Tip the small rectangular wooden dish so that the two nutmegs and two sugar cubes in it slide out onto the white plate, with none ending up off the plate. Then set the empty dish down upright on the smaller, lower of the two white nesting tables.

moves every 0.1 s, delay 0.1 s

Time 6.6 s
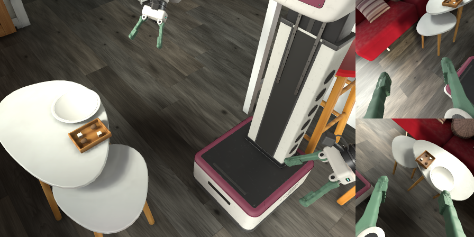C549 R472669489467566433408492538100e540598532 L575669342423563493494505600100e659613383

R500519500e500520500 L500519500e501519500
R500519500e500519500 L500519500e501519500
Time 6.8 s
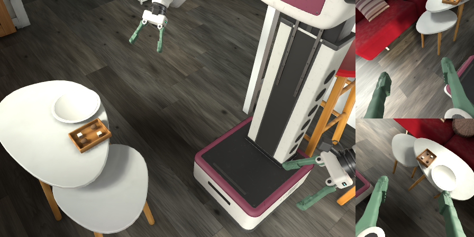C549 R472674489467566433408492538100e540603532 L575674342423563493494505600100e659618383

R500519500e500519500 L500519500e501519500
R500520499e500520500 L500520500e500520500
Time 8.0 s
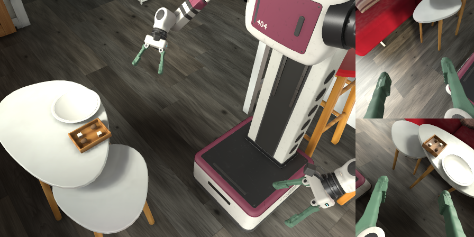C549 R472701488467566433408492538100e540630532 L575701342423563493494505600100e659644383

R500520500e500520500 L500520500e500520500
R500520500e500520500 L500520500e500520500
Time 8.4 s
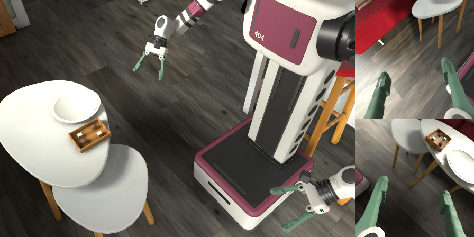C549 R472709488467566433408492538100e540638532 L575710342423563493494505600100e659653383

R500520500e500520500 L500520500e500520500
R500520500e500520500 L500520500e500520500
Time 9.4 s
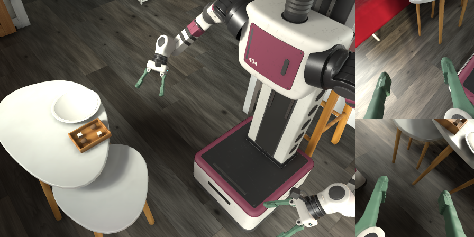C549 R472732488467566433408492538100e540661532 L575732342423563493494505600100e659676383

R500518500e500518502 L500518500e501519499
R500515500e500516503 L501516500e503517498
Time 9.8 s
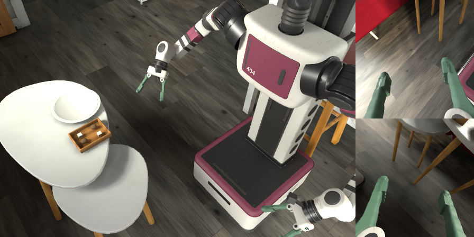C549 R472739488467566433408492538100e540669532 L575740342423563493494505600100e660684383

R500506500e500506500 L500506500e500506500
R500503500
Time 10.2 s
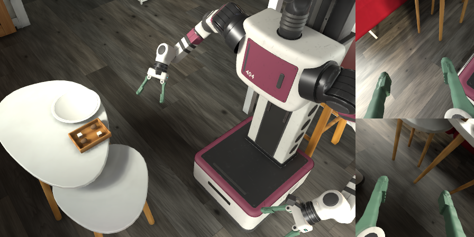C549 R472742488467566433408492538100e540672533 L575742342423563493494505600100e660687383

hold
R493496489499502500460
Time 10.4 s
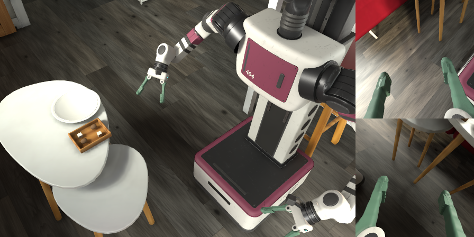C549 R472742488467566433408492538100e540672533 L575742342423563493494505600100e660687383

R486490476499505500460
R479485464499507500460
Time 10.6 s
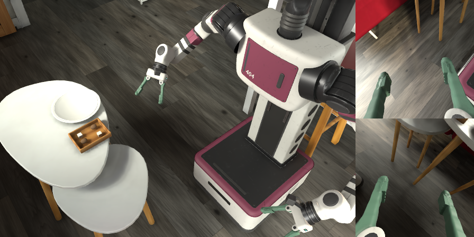C549 R470740485465565433409492540100e539672533 L575742342423563493494505600100e660687383

R474481455498509500500
R472480452498510500460
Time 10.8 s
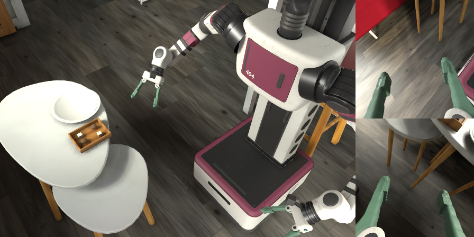C549 R465737476461565435411493546091e537673532 L575742342423563493494505600100e660687383

R472480452497510499460
R472479452497509499460
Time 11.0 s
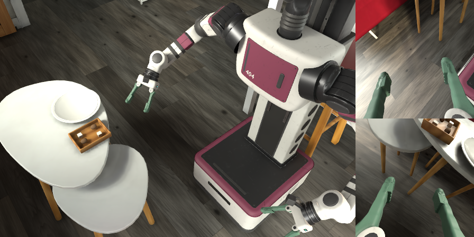C549 R458732465456564437415494553073e532675530 L575742342423563493494505600100e660687383

R472479452498509499460
R472480452498509499463
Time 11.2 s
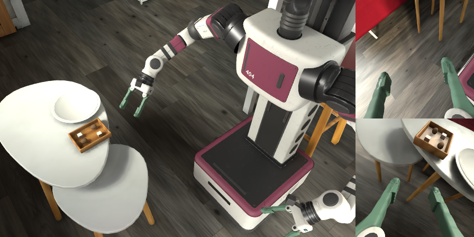C549 R452728455452563439419495558055e524676526 L575742342423563493494505600100e660687383

R472480453498510499500
R472480454498510499500
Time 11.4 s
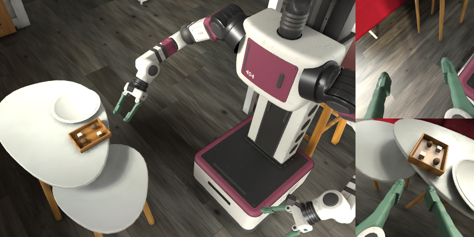C549 R446723444448562441423496564037e516678521 L575742342423563493494505600100e660687383

R472480455498510499500
R476482459498509499500
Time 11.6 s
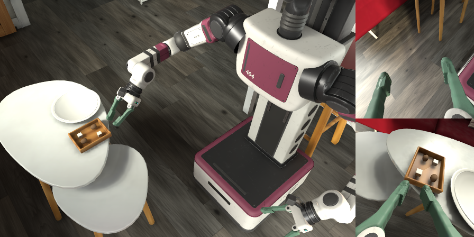C549 R439719433443561444429497570023e509681513 L575742342423563493494505600100e660687383

R480485465498507500500
R485489474499505500500
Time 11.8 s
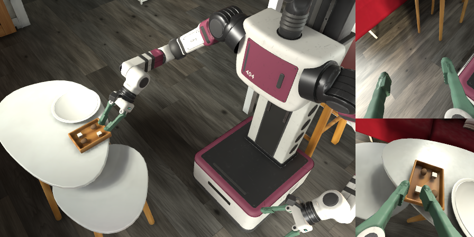C549 R434715424440560447433499574023e503685504 L575742342423563493494505600100e660687383

R490492482499504500500
R495496491
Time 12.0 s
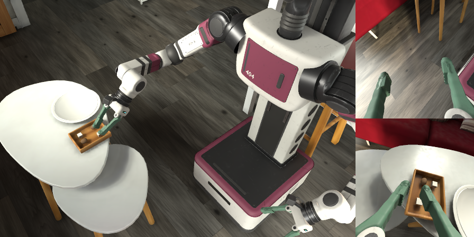C549 R431713419438560449436499577023e500686497 L575742342423563493494505600100e660687383

hold
hold
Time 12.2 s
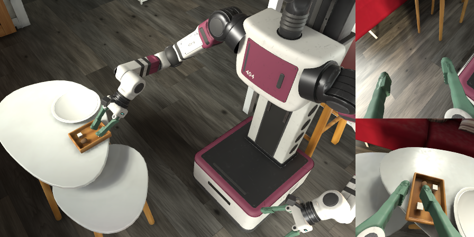C549 R430712418437559449437500578023e499687495 L575742342423563493494505600100e660687383

R498506498
R495513496
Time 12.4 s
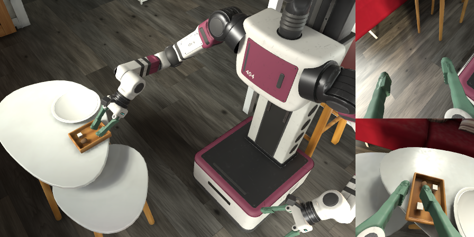C549 R430712418437559449437500577023e499687495 L575742342423563493494505600100e660688383

R493518495
R493520495
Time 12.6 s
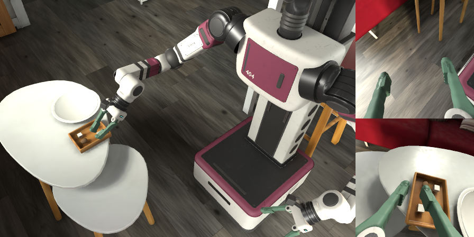C549 R428716417438559449437500577023e499688493 L575742342423563493494505600100e660688383

R494519496
R496516496
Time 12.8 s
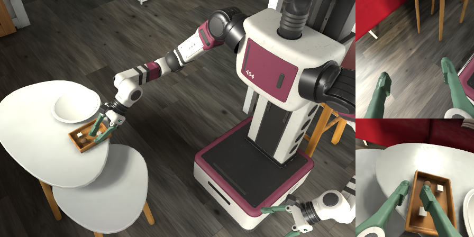C549 R427720416438559449437500577023e500690490 L575742342423563493494505600100e660688383

R497512497
R498508499
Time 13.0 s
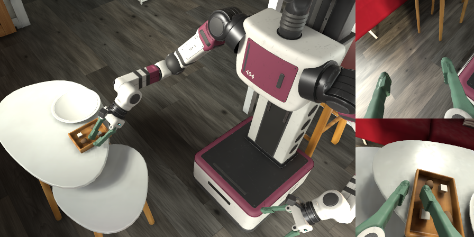C549 R426724415438559449437500577023e501691488 L575742342423563493494505600100e660687383

R499504500
hold
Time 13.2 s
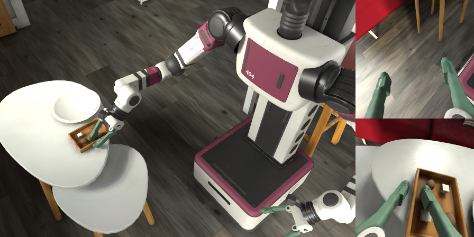C549 R426725415438559449437500577023e501691487 L575742342423563493494505600100e660687383

hold
R500502500500500499477
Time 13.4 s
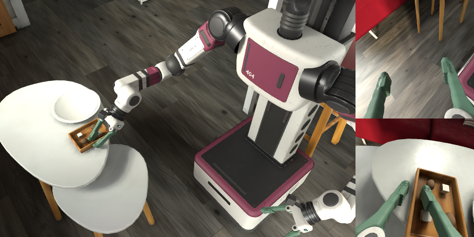C549 R426725415437559449437500577023e501691487 L575742342423563493494505600100e660687383

hold
hold
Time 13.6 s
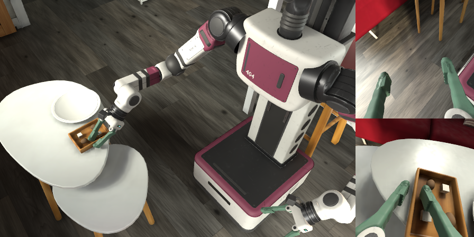C549 R426725415438559449437500577023e501691487 L575742342423563493494505600100e660688383

hold
hold
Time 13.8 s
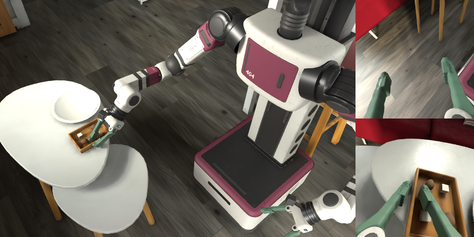C549 R425725415438559449437500577013e501691487 L575742342423563493494505600100e660688383

hold
hold
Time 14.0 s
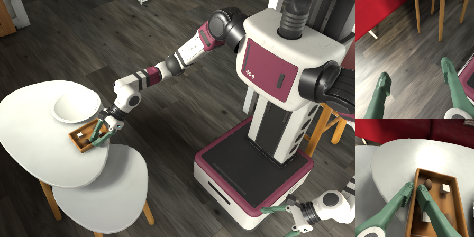C549 R426725414438559449437500577006e501691487 L575742342423563493494505600100e660688383

hold
hold
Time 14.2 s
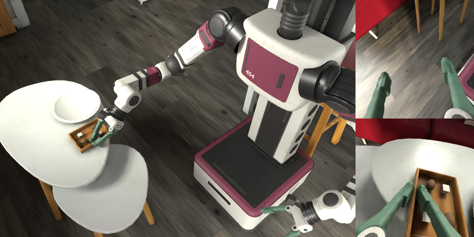C549 R425725414438559449437500577005e501691487 L575742342423563493494505600100e660688383

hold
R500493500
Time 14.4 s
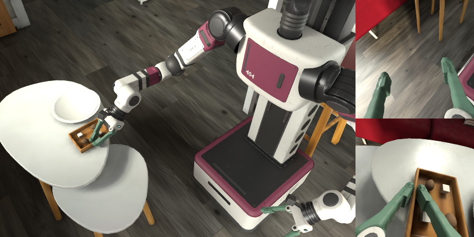C549 R425725414438559449437500577005e501691487 L575742342423563493494505600100e660688383

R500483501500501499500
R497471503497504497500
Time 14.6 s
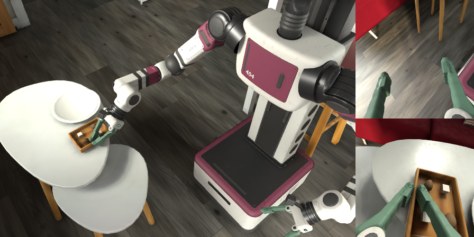C549 R426723415438560449437500578005e500691487 L575742342423563493494505600100e660688383

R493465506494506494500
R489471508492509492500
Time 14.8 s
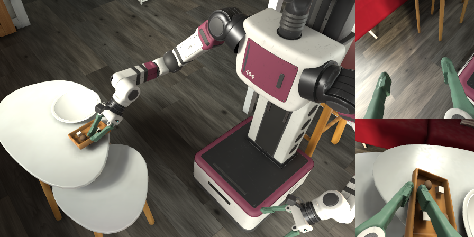C549 R425716416438560450440505580008e498689489 L575742342423563493494505600100e660688383

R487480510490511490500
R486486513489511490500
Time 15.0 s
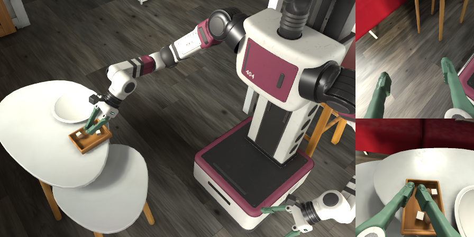C549 R422710418438561450447514584001e495685491 L575742342423563493494505600100e660688383

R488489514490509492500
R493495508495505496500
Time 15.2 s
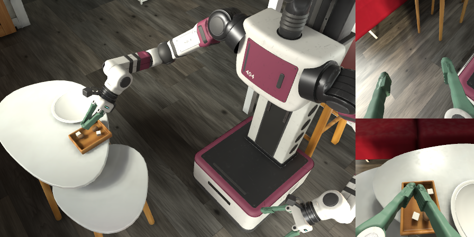C549 R419707421439561450455525586000e492681493 L575742342423563493494505600100e660688383

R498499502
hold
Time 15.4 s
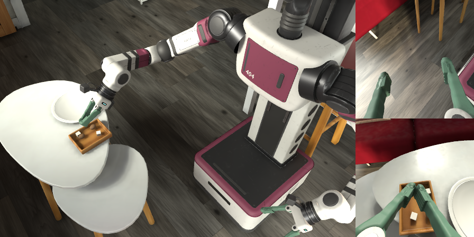C549 R418707422439561450458528586000e491680494 L575742342423563493494505600100e660688383

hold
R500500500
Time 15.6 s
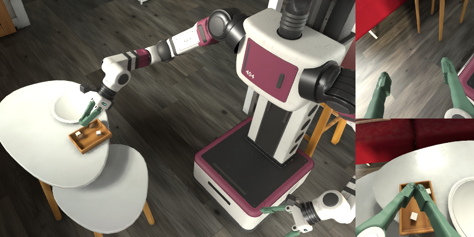C549 R418707422439561450458528586000e491680494 L575742342423563493494505600100e660688383

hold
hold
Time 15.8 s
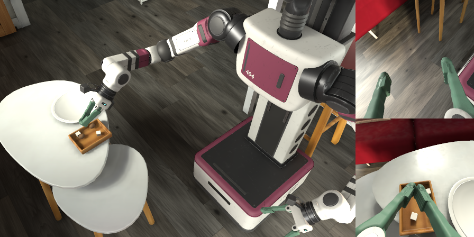C549 R418707422439561450458528586000e491680494 L575742342423563493494505600100e660688383

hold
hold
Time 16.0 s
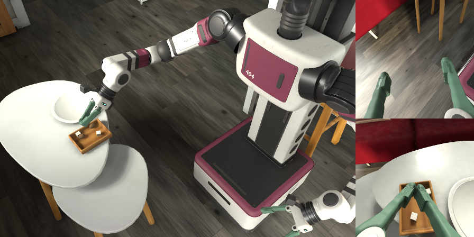C549 R418707422439561450458528586000e491680494 L575742342423563493494505600100e660688383

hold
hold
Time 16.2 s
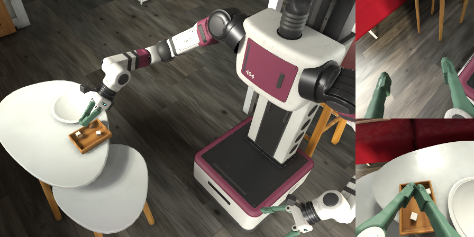C549 R418707422439561450458528586000e491680494 L575742342423563493494505600100e660688383

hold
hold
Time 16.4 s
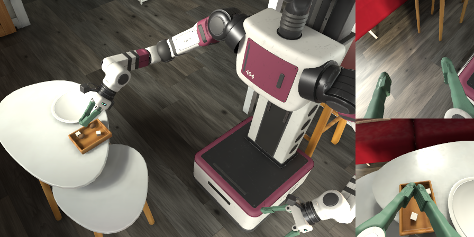C549 R418707422439561450458528586000e491680494 L575742342423563493494505600100e660688383

R505502498502497502523
R511504496505494505500
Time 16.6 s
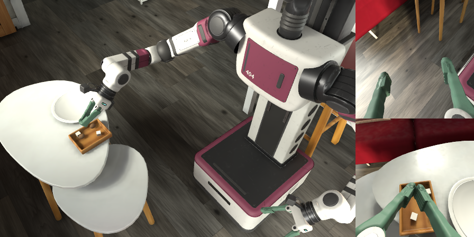C549 R418707422439561450457528586000e491680494 L575742342423563493494505600100e660688383

R517507494508490508500
R520508493509488509500
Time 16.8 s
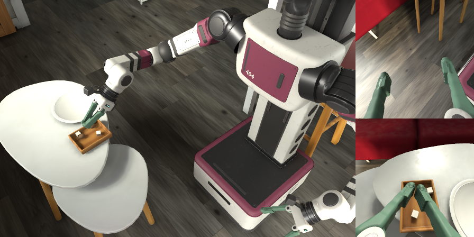C549 R421708421439561449451521585005e493681494 L575742342423563493494505600100e660688383

R519508494509489509500
R516507494508491508500
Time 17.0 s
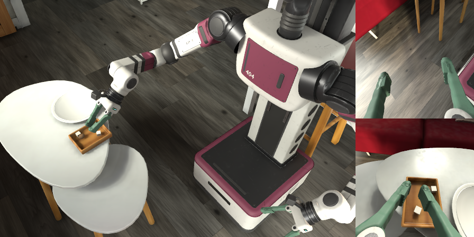C549 R426710419439560448442511581022e495683495 L575742342423563493494505600100e660688383

R512505495506493505500
R508504497504495503500
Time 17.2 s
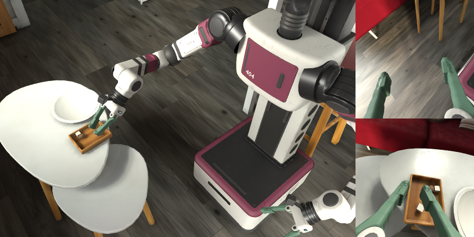C549 R429711418439560448437503578023e498685495 L575742342423563493494505600100e660688383

R504502499502497502500
hold
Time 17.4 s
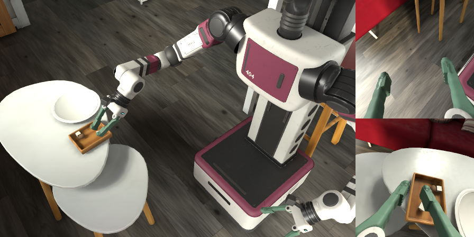C549 R431712417439560447434500575023e499686495 L575742342423563493494505600100e660688383

hold
R500500500
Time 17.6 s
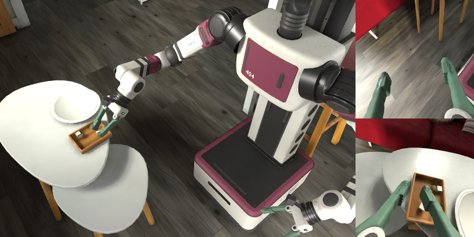C549 R431712417439559447434500575023e499687495 L575742342423563493494505600100e660688383

R500501500
R498506498
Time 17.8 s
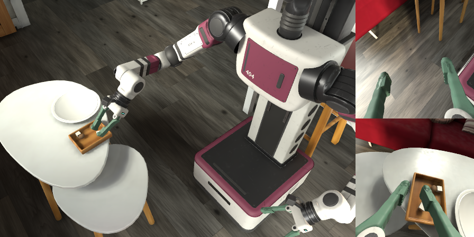C549 R431712417439559447434500575023e499687495 L575742342423563493494505600100e660688383

R495513496
R493517494
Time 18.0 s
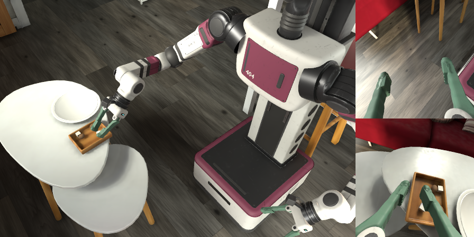C549 R430714417440560447434500575023e499687494 L575742342423563493494505600100e660688383

R493519494
R495519496
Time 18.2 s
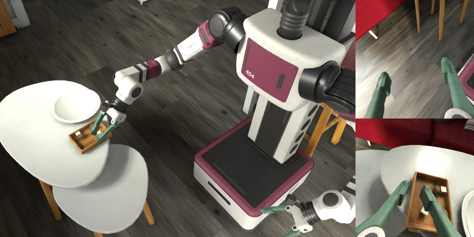C549 R428718415440560447434500575023e500689491 L575742342423563493494505600100e660688383

R496516497
R497512497
